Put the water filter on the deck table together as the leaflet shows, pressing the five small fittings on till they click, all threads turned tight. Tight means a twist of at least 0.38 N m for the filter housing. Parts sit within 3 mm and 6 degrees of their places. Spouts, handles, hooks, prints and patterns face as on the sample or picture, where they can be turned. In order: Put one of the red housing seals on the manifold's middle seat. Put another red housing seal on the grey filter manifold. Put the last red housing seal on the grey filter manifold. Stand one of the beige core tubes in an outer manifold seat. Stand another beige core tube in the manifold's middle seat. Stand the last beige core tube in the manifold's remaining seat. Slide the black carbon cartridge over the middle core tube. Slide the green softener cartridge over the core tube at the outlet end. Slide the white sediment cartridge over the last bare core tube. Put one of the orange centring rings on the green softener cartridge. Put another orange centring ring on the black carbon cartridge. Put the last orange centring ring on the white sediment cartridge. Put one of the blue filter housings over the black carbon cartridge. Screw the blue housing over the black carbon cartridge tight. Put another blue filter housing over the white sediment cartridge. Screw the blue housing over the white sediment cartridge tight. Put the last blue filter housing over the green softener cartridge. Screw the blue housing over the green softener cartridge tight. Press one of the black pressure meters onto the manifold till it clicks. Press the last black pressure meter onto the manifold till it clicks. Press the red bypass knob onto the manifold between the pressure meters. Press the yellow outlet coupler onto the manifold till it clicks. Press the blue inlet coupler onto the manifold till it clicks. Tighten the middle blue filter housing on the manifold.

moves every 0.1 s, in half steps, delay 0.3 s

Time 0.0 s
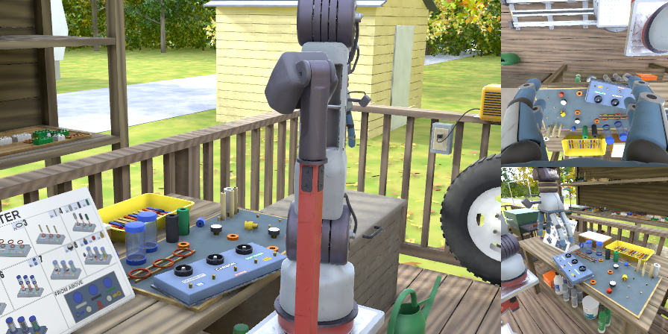C514 R553580626500600500448500415126t518426647i518574647m482574647r482426647e535500534

hold
B500498502
B500492507
B500484515
B500475522
B499467529
B498460536
B497453542
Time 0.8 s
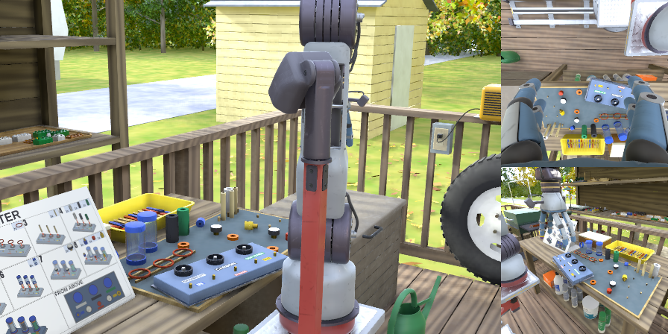C514 R552580628500600500450500413126t518426647i518574647m482574647r482426647e536500536

B495447547
B493441552
B490437556
B486434558
B483432560
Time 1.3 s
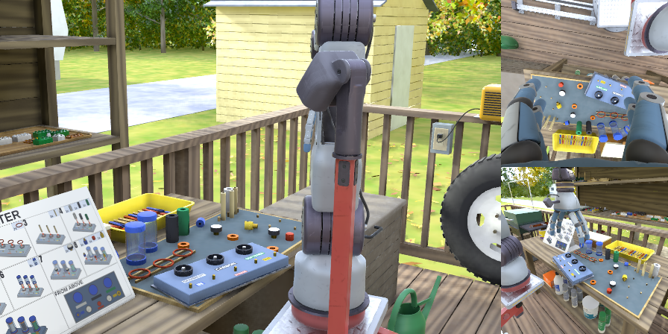C514 R547580639500600500464500407126t518426647i518574647m482574647r482426647e544500545

B480431561
B477432562
B474434561
B472438559
B470442556
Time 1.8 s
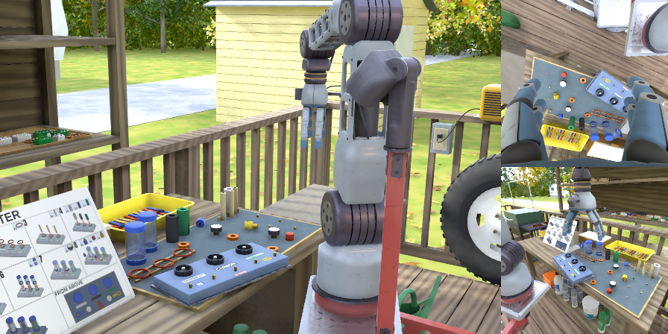C514 R543580652500600500485500401126t518426647i518574647m482574647r482426647e559500560

B470447553
B471453549
B473459544
B476466538
B478473532
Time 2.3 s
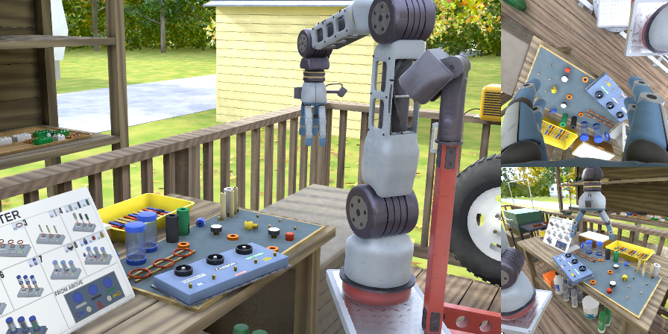C514 R543580660500600500506500400126t518426647i518574647m482574647r482426647e578500574

B482479525
B488485517
B493492510
hold
hold
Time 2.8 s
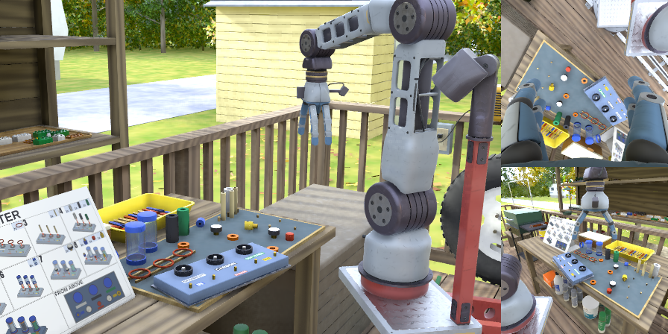C514 R544580663500600500518500402126t518426647i518574647m482574647r482426647e591500582

hold
hold
hold
R482510497500502500500t500503500i500498500m500498500r500502500
R461524492t500506500i500494500m500494500r500506500
R436538489500504500500t500509500i500491500m500491500r500509500
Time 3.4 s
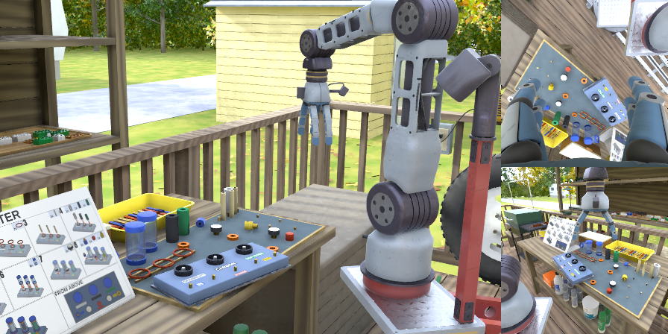C514 R545580662500600500519500402126t518426647i518574647m482574647r482426647e593500583

R419546486500508500500t500510500i500490500m500490500r500510500
R407554482500508500500t500509500i500490500m500490500r500510500
R401556480499508502500t500501501i500495501m500495501r500505501
R400558480499508502500t500513502i500477502m500477502r500523502
R400558480499508502500t500496499i500500499m500500499r500500499
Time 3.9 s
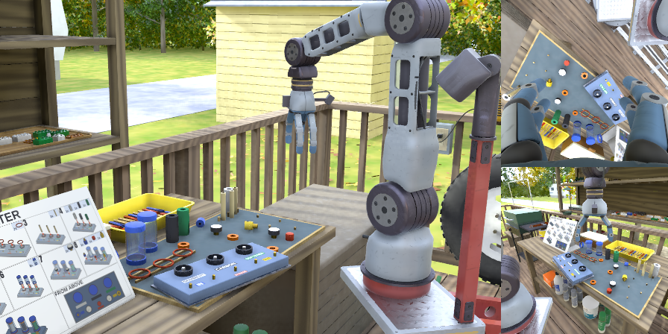C514 R532587660501600500516500401113t518436647i518564647m482564647r482436647e589500589

R399558482499508502500t500499499i500502499m500502499r500498499
R399558482499508502500t500497498i500507498m500507498r500493498
R399558482499508502500i500504499m500504499r500496499
R399558482501508502500
R399558482501508502500
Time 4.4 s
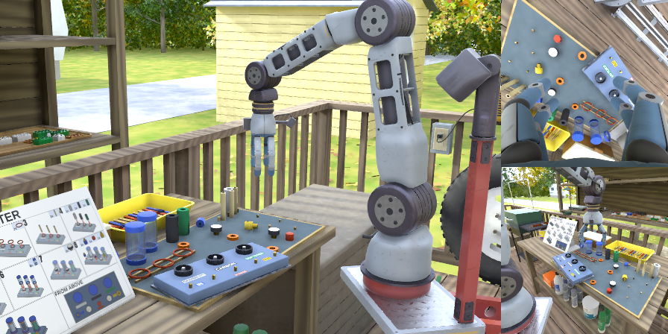C514 R509601656501600500509500400093t518442648i518551648m482551648r482449648e573502601

R401556480499508502500
R413550484499508502500
R427542486499506502500
R451528489499504502500
R471518493
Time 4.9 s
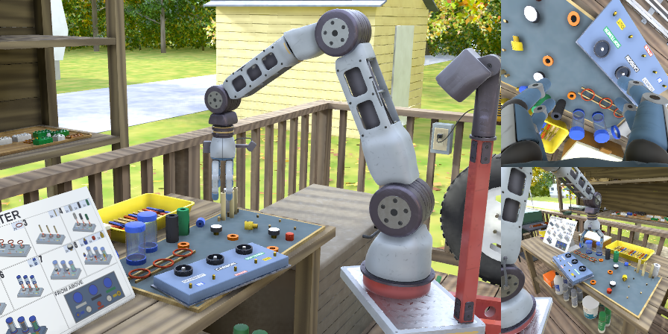C514 R479618650501600500501500400100t518442646i518558647m482558647r482442647e551509610

R486508498
R492504500
hold
hold
hold
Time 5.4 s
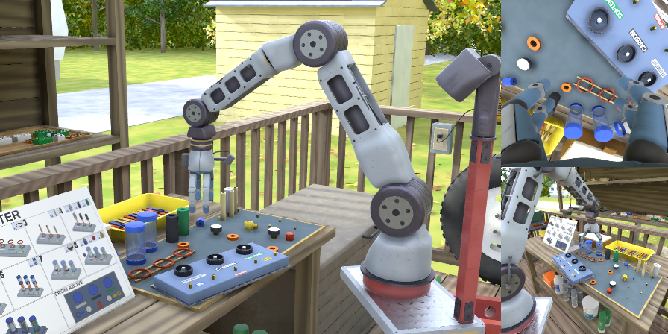C514 R467625648500600500498500400100t518442646i518558647m482558647r482442647e541515612

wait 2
R492516500t500506500i500497500m500497500r500503500
R483536501t500509500i500493500m500493500r500507500
R473554500t500512500i500490500m500490500r500510500
R466562500t500509500i500489500m500489500r500511500
R465570500i500489500m500489500r500511500
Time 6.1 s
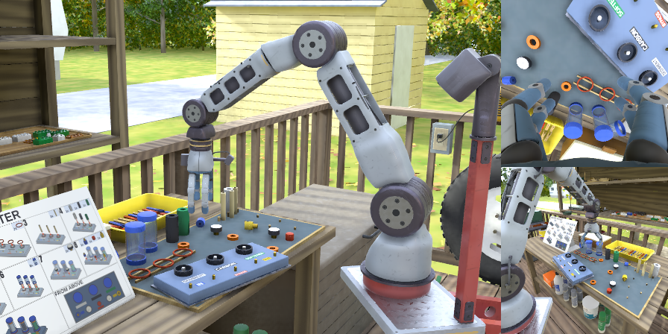C514 R466626648500600500498500400099t518443646i518557647m482557647r482443647e540515612

R465568500502502501500t500503500i500488500m500488500r500512500
R469558499t500504500i500488500m500488500r500512500
R475546499500500500500t500506500i500495500m500495500r500505500
R483532501t500507500i500495500m500495500r500505500
R489522501
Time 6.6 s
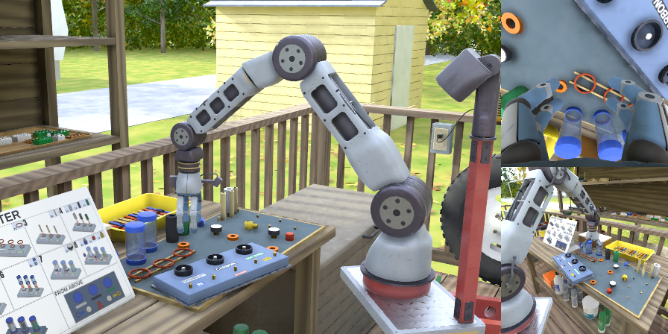C514 R459641648500600500498500400073t518455647i518544647m482544647r482456647e528524616

R494510500t500505500
R498504499i500495499m500495499r500505499
R500502500t500509498i500486497m500486497r500514497
Rt500501500i500499500m500499500r500501500
Ri500504501m500504501r500496501
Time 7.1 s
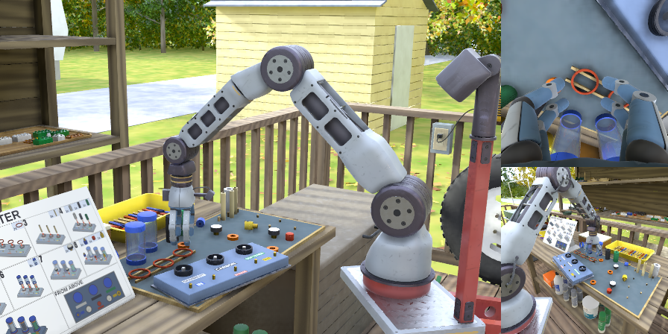C514 R454650648500600500497500400055t518463647i518534647m482534647r482466647e522529618

hold
hold
hold
hold
R500514500
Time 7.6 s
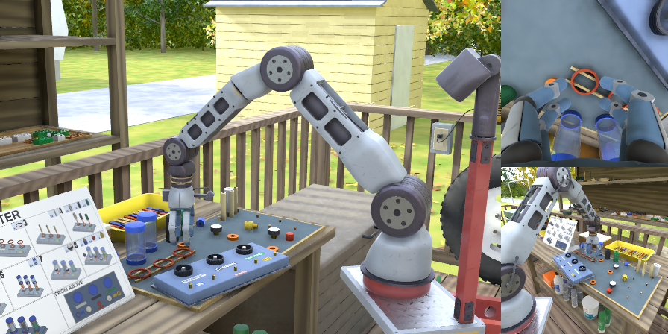C514 R454651648500600500497500400048t518467646i518531646m482531646r482469646e522530618

R498530499
R498540499
R500540500
R500534500
R500524500
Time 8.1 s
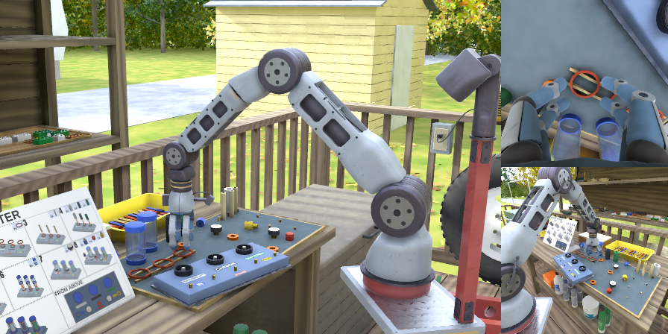C514 R453655648500600500497500400051t518466646i518533647m482533647r482467647e521531618

R501512498
hold
R500500500
Rt500502500i500498500m500498500r500502500
Rt500505500i500495500m500495500r500505500
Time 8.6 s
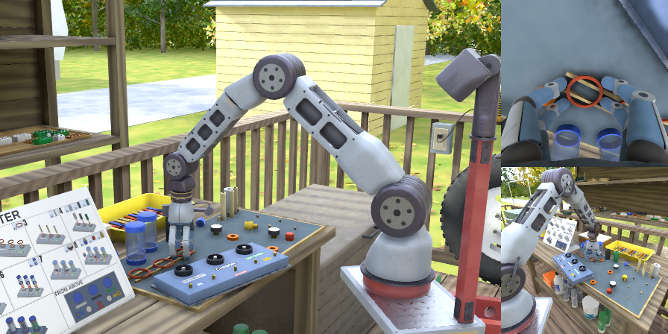C514 R453661648500600500497500400051t518466646i518533647m482533647r482467647e518535620

hold
Rt500501500i500498500m500498500r500502500
Rt500501500i500498500m500498500r500502500
Rt500501500i500498500m500498500r500502500
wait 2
Rt500502500i500498500m500498500r500502500
R500498500
R501486498t500501500m500499500r500501500
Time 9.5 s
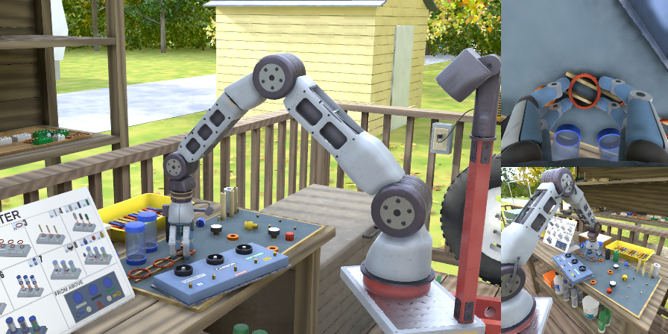C514 R453661648500600500497500400042t518471647i518529647m482528647r482472647e518535620

R504470495m500501500r500499500
R513462485t500499500i500501500
R525462474
R541462454r500499500
R555462437
R568470422
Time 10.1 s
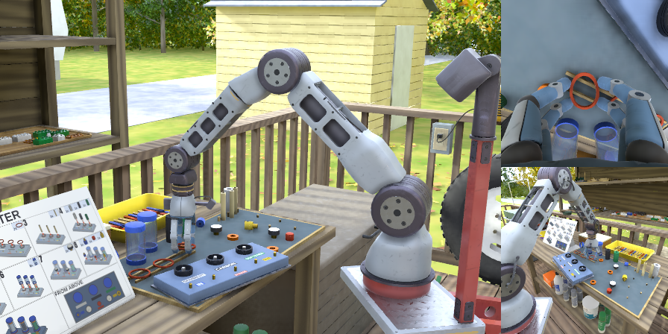C514 R455655646500600500497500400039t518472647i518528647m482527647r482473647e520531618

R571484417
R568494422
R557500436
R538504457
R520508477
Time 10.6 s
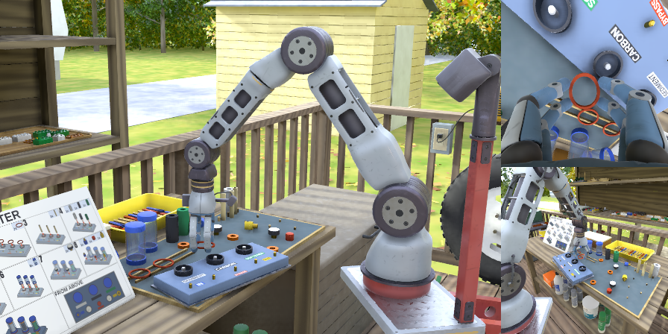C514 R471648627500600500497500400041t518472647i518528647m482528647r482472647e533518607

R507508492
R502504499
R500502500
hold
hold
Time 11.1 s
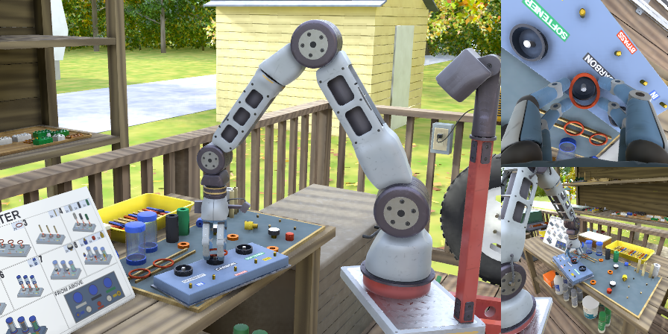C514 R478649619500600500497500400041t518472647i518528647m482528647r482472647e538514602

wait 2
R499504502
R499508502
R499510502
R500510500
R500510500
R500510500
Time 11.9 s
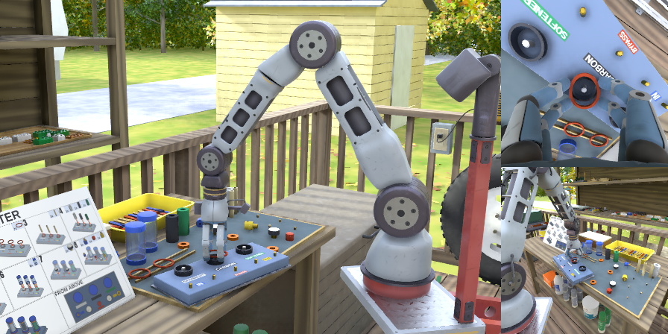C514 R478650619500600500497500400041t518472647i518528647m482528647r482472647e537515603

R500508500
R500506500
R500506500
hold
R500502500
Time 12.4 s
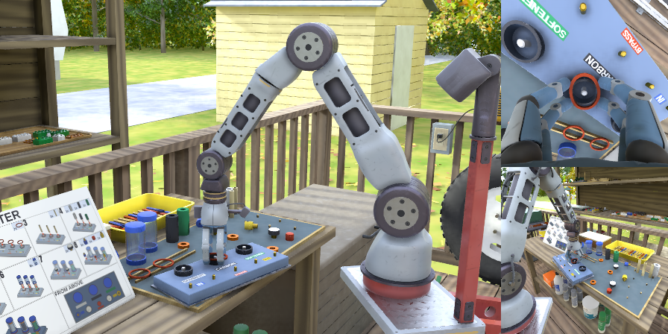C514 R478652619500600500497500400041t518472647i518528647m482528647r482472647e535516603

Rt500498500i500501500m500502500r500498500
Ri500502500m500503500r500497500
Rt500498500i500503500
hold
Rt500499500i500503500
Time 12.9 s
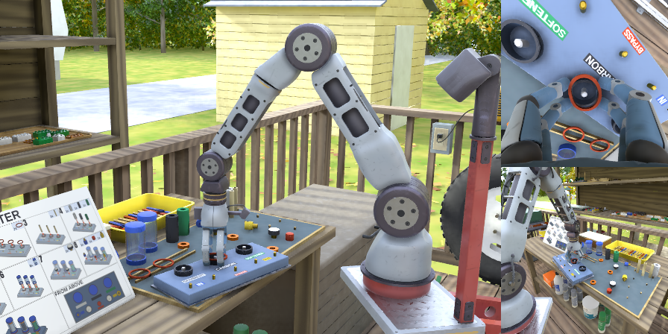C514 R478653619500600500497500400041t518472647i518528647m482528647r482472647e535516603

Rt500497500i500505500m500504500r500497500
Rt500497500i500505500
hold
Ri500501500
Ri500499500
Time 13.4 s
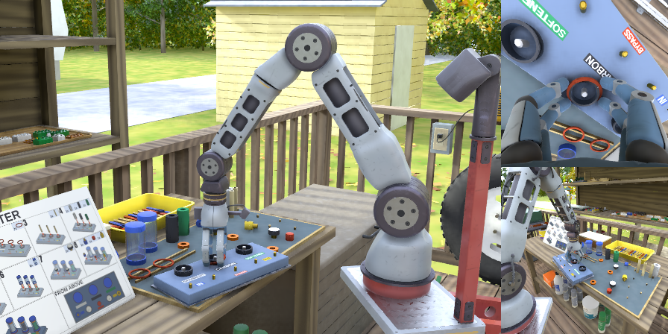C514 R478653619500600500497500400047t518469647i518532647m482531647r482469647e535516603

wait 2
R491484501
R477470506i500499500
R448474513
R416490521
R396502525
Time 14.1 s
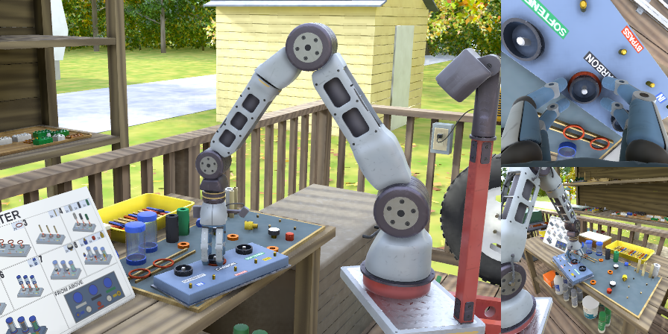C514 R477651620500600500497500400052t518467647i518534647m482534647r482467647e535516603

R391506528
R400508526
R416506521
R443504514
R466502508
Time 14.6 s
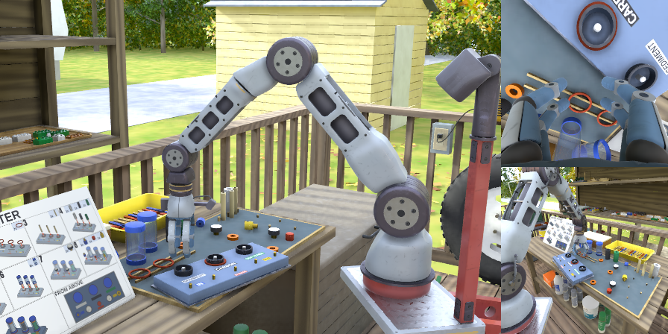C514 R456650625501600500497500400051t518467647i518534647m482534647r482467647e524524606

R484500505
R493502502
hold
R498500499
hold
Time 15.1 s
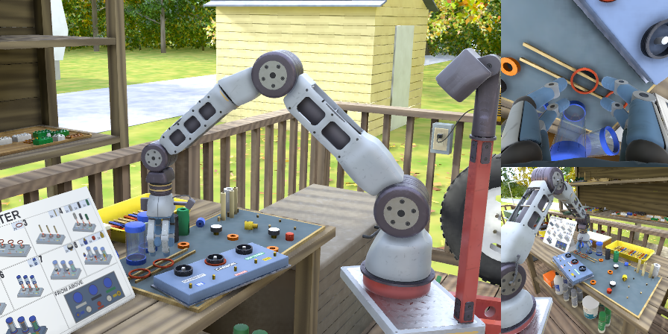C514 R442651628500600500497500400051t518467647i518534647m482534647r482467647e516532608

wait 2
R502514501
R504530499
R502540499
R500540500
R500534500
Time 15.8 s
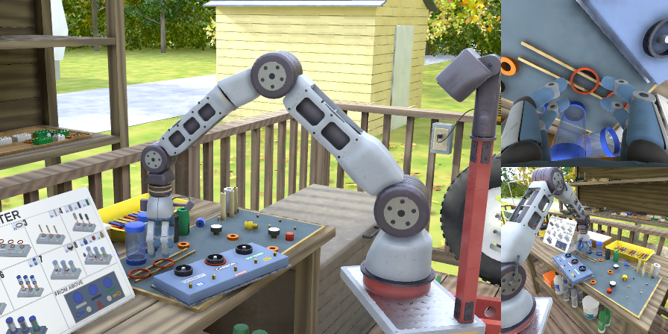C514 R442652628500600500497500400051t518467647i518534647m482534647r482467647e516533608

R502524501
R502512501
hold
hold
Rt500502500i500498500m500498500r500502500
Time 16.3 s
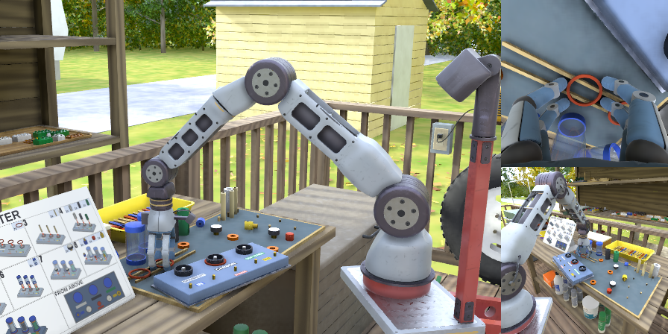C514 R442661628500600500497500400051t518467647i518534647m482534647r482467647e512536609

Rt500505500i500495500m500495500r500505500
Ri500495500
Rt500501500i500498500m500498500r500502500
Rt500501500i500498500m500498500r500502500
Rt500501500i500498500m500498500r500502500
hold
Rt500502500
Ri500498500m500498500r500502500
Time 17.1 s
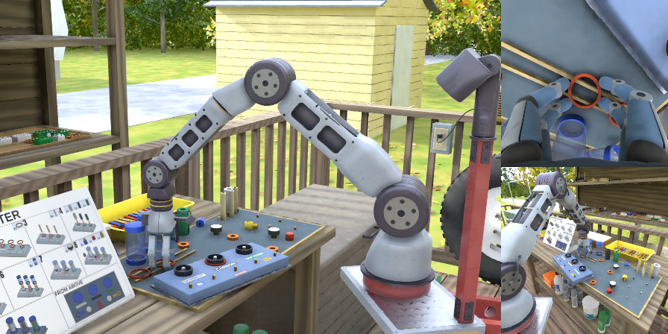C514 R443661628500600500497500400042t518471647i518529647m482529647r482472647e512537609

R500498500
R501484498i500499500r500501500
R501470496t500499500i500501500m500501500r500499500
R505460491r500498500
R512458483
R524456461
R537458440
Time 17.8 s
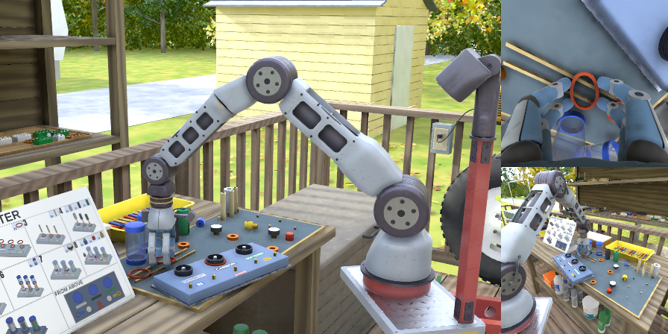C514 R443658628500600500497500400038t518473647i518527647m482527647r482474647e513535609

R549472421
R553488414
R550498419
R541500433
R528504456
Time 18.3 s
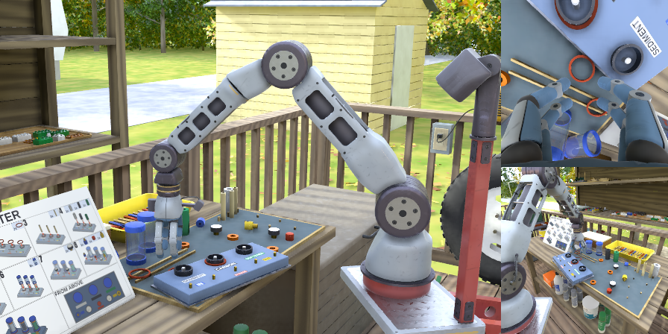C514 R449648618500600500497500400040t518472647i518528647m482528647r482472647e522525601

R515508477
R504508493
R501506498
hold
hold
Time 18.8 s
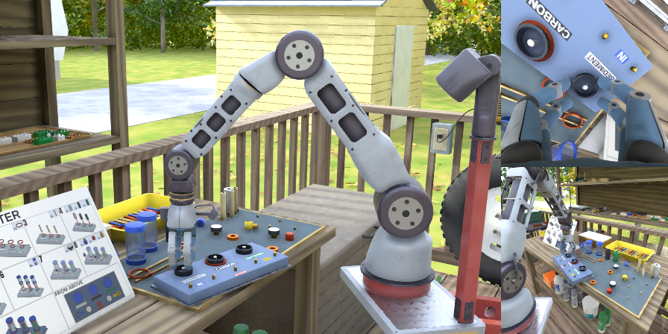C514 R460648601500600500497500400040t518472647i518528647m482528647r482472647e528520594

hold
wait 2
R500488500
R500476500
R500474500
R500482500
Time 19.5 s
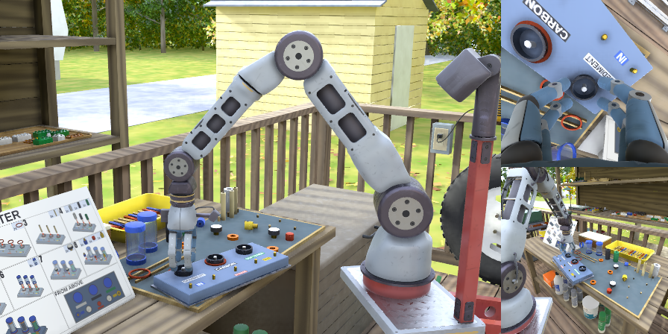C514 R460649601500600500497500400040t518472647i518528647m482528647r482472647e527520594

R500490500
hold
hold
hold
Rt500493502i500507502m500507502r500493502
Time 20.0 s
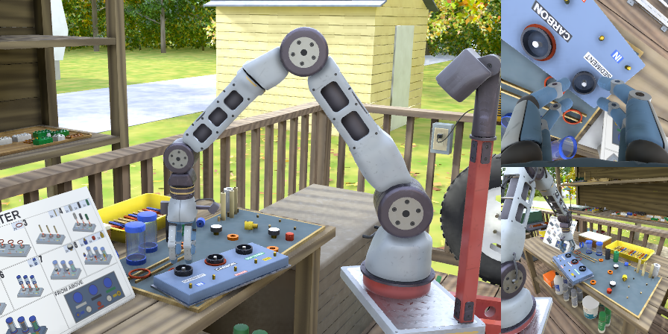C514 R460644601500600500497500400040t518472647i518528647m482528647r482472647e530518594

Rt500479504i500522504m500522504r500479504
Rt500466503i500536502m500536502r500464502
Rt500462498i500538498m500538498r500462498
Rt500475496i500527496m500527496r500473496
Rt500487496
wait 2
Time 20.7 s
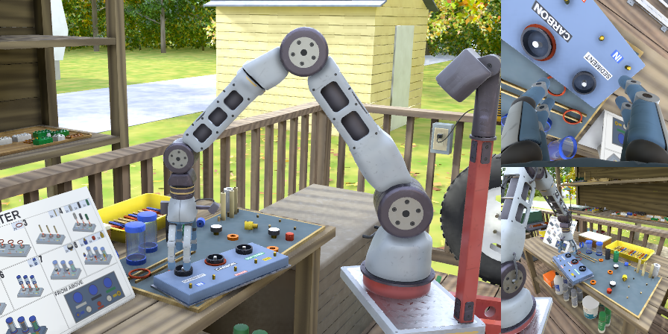C514 R460644601500600500497500400116t518434649i518565649m482565649r482435649e530518594

hold
R498500508500506500500t500508501i500498500m500498500r500502500
R495502515500512500500t500513501i500494500m500494500r500505500
R494504521500516500500t500512500i500491500m500491500r500508500
R493506523500518500500t500508499i500490499m500490499r500510499
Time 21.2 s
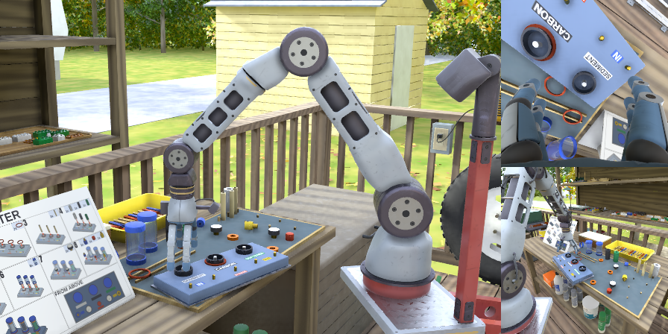C514 R460644601500600500497500400126t518426646i518574647m482574647r482427647e530518594

R491506529500522500500t500505499i500490499m500490499r500510499
R490508534500526500500t500504500i500490500m500490500r500510500
R488508538500530500500t500504500i500489500m500490500r500510500
R488510538500530500500t500505500i500489500m500489500r500511500
R489512536500532500500t500506500i500489500m500489500r500511500
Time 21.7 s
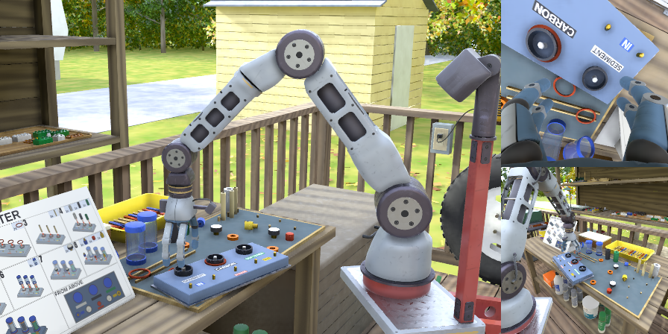C514 R458645607500600500480500402102t518442646i518560647m482560647r482440647e528520596

R490514534500532500500t500507500i500489495m500489496r500511496
R491516529499530502500t500507500i500488490m500488491r500512491
R493518523500528500500t500508499i500488487m500489487r500512487
R495520515500524500500t500508495i500496493m500496493r500505493
R497520510500520500500t500508491i500496493m500496493r500504493
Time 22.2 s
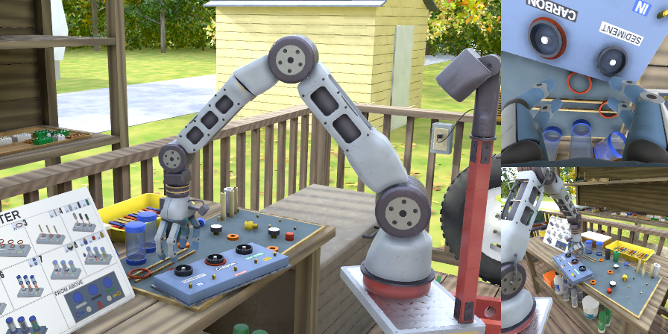C514 R455648617500600500453500412076t518450647i518543644m482543645r482457645e525523602

R498518506500516500500t500509489r500502496
R499514504502512501500t500505493i500498497
R499510502502508501500t500503495
R500508500500506500500t500502496m500500499
R500506500500504500500t500501501i500499500m500499499r500501499
